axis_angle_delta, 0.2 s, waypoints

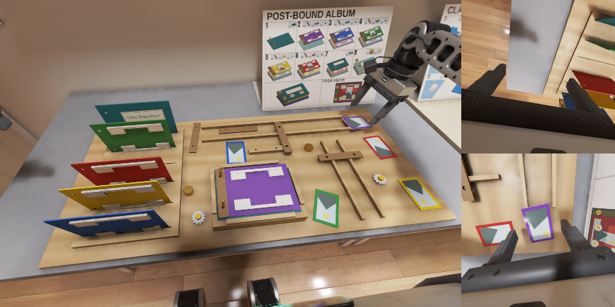R 537 -476 68, -1 15 -99, 99 14 2, 78. L 434 435 215, 0 0 -100, -1 -100 0, 110. Base. Head -7 52. Camera 114 -9 464, 61 -8 -79, -12 -99 0

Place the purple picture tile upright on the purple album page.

right position: 0.1 0.0 -2.3; rotation: -0.49 0.59 -0.64 0.6
left position: 0.0 0.0 0.0
base: 0.0 0.0 0.0
